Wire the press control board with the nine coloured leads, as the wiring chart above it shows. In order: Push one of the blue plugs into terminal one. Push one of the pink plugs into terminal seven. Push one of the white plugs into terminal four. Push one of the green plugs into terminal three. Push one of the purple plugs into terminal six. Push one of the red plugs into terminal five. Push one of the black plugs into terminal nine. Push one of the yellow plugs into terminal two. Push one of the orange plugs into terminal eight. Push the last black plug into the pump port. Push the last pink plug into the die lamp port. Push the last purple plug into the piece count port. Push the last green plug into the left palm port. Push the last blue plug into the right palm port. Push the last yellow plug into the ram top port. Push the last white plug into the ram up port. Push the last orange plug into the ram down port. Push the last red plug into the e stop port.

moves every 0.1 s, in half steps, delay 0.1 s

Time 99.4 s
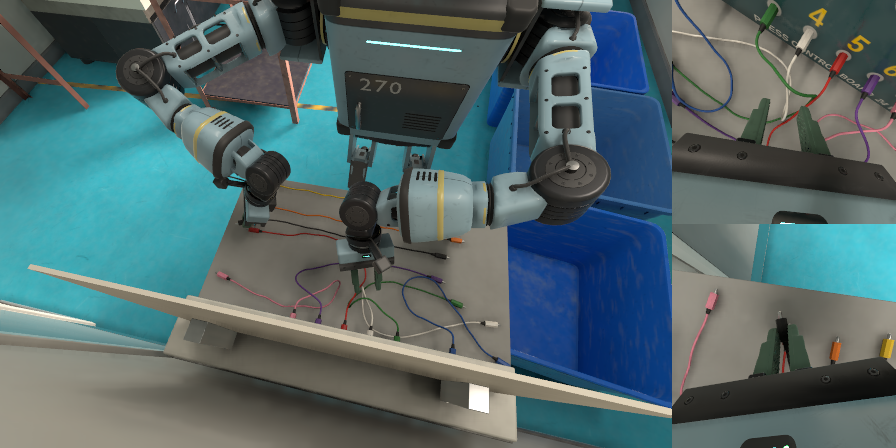C564 R438676336454588490479500598012e403607386 L515669293510587451401502484036e583600314

R511490446500462498500 L558504549499462496500
R513490446500460498500 L556504549497462497500
R513490448500462500500e505484487 L556504549497462497500
R513490448500462500500e505482487 L556504549500460498500e506490499
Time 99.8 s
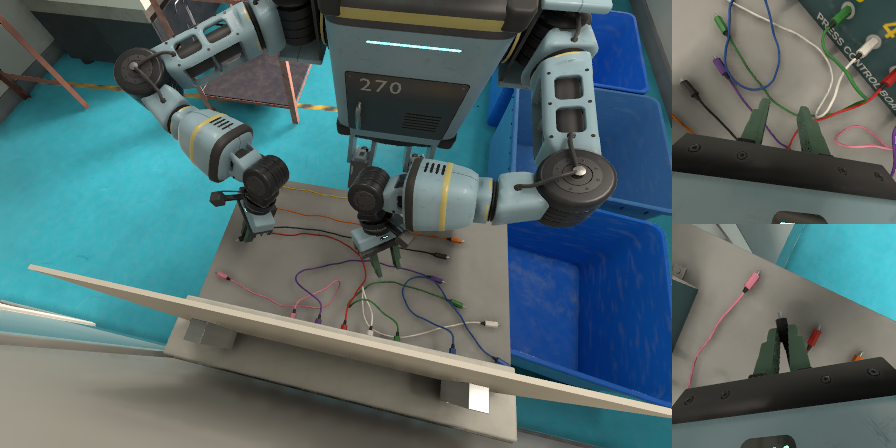C564 R441673325459588477451500587012e404605384 L527670304524586455410502457036e587602313

R513490448500462500500 L556504549500460498500e500470498
R513490448500460498500 L556504551497460497500e498462498
R513490448500462498500 L556502551497462497500e498466498
R513492448500462500500 L556502551500462498500e504474499
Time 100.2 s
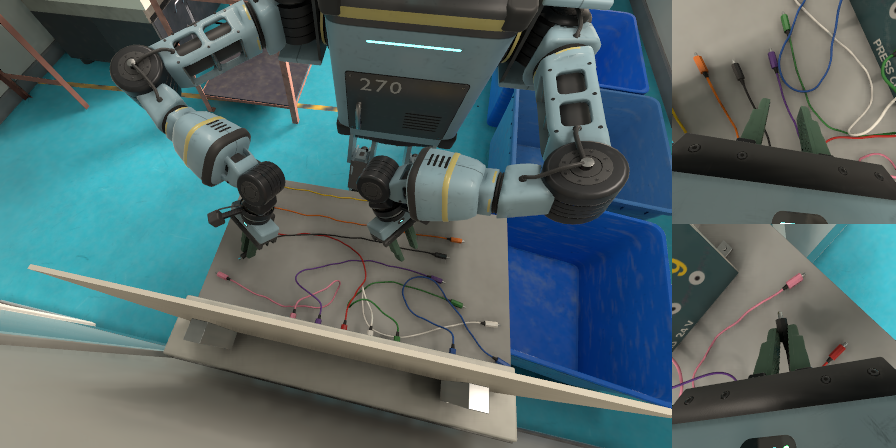C564 R444671314467588466428500570012e405602381 L539670315538585462427502432036e587598313

R511496448500462500500 L556504551500460498500e506478499
R509498447498460498500 L554502550497460497500e510488498
R507504447500462498500 L554504552499462496500e520506498
R505510448500462500500 L555502554500462498500
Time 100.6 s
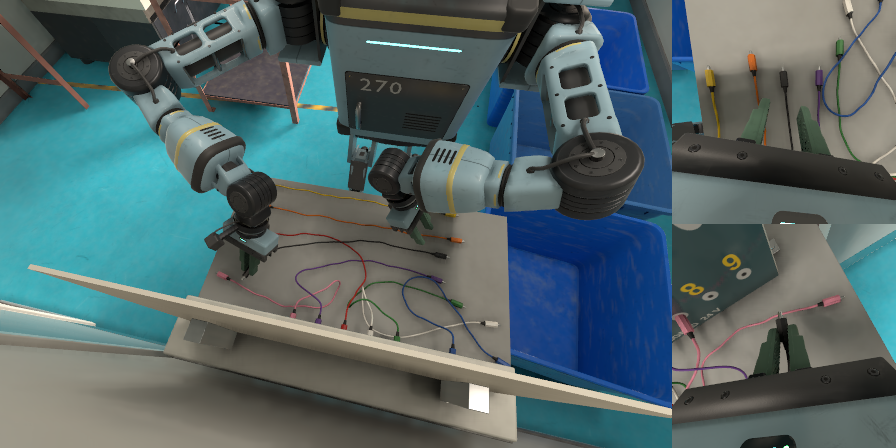C564 R446670302479588458411500546012e406600379 L551671326548584474449502414036e589593313

R503514450498462500500 L555502554498460498500
R499522459500472500500 L552508552497462497500
R494522464500482500500 L550512550497462497500
R495514479 L550520550500462498500
